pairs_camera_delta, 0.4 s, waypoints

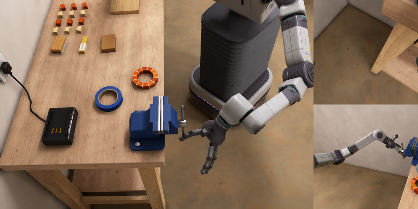R -8 -551 1162, 52 72 -46, -84 52 -13, 126, tips 0 -75 146, 12 74 147, -12 74 147. L 134 177 1061, -56 71 43, -49 -70 52, 126, tips 0 74 146, 12 -74 147, -12 -74 147. Camera 978, -8 -56 -82

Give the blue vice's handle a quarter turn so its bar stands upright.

R: position x=+0 y=+0 z=+0 rotation rx=+0.0 ry=+0.0 rz=+0.0 | L: position x=+1 y=-9 z=+20 rotation rx=-0.2 ry=+0.5 rz=+0.2 thumb thumb_x=+0 thumb_y=+1 thumb_z=-1
